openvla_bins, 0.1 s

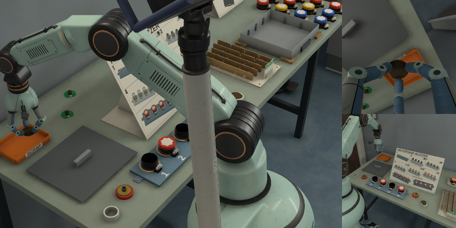R -433 42 1656, -1 77 63, -98 -12 13, 29, tips 0 -23 146, 19 11 146, -20 11 146. Base. Camera 1996, 1 -78 -62

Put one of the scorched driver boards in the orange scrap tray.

125 118 140 128 128 128 25 128 128 128 128 128 128 128 128 128 128 128 128
